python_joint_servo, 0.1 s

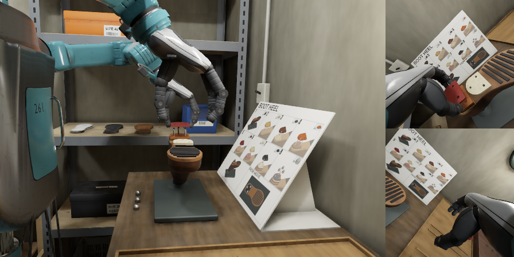R joints 107 63 -83 137 -111 91 -101, 415 -230 267, 0 0 -100, 100 -10 0, 69, tips 15 5 124, 21 89 126, 4 89 125. L joints 107 39 -99 123 59 -77 83, 471 111 205, 0 0 -100, -99 10 0, 51, tips 15 -14 124, 24 -79 125, 7 -79 125. Torso joints 343. Base. Camera 308 -702 314, 24 96 -15, 97 -24 2
right.servo_j([1.871, 1.092, -1.457, 2.396, -1.930, 1.587, -1.763])
right.gripper.move(0.069)
right.move_thumb(0.015, 0.005, 0.124)
right.move_index(0.021, 0.089, 0.126)
right.move_middle(0.004, 0.089, 0.125)
left.servo_j([1.866, 0.679, -1.731, 2.139, 1.033, -1.340, 1.454])
left.gripper.move(0.051)
left.move_thumb(0.015, -0.014, 0.124)
left.move_index(0.024, -0.079, 0.125)
left.move_middle(0.007, -0.079, 0.125)
torso.move(0.343)
base.move(0.000, 0.000, 0.000)

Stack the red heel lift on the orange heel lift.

right.move_thumb(0.016, 0.004, 0.124)
right.move_middle(0.004, 0.088, 0.125)
left.servo_j([1.859, 0.682, -1.734, 2.140, 1.025, -1.331, 1.448])
left.gripper.move(0.036)
left.move_thumb(0.016, -0.025, 0.123)
left.move_index(0.024, -0.074, 0.125)
left.move_middle(0.006, -0.074, 0.124)
